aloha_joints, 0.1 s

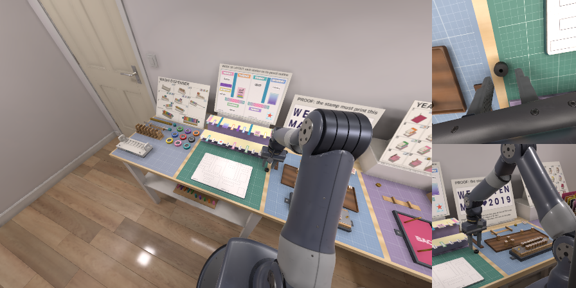R joints -9 47 81 0 53 4, 549 75 35, 0 0 -100, -9 100 0, 36. Torso joints 465. Base. Camera 17 182 686, 65 24 -72, 35 -94 0
[-0.153, 0.815, 1.405, -0.003, 0.922, 0.066, 0.33, 0.465, 0.000, 0.000, 0.000]

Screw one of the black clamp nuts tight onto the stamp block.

[-0.148, 0.817, 1.410, 0.006, 0.911, 0.056, 0.33, 0.465, 0.000, 0.000, 0.000]
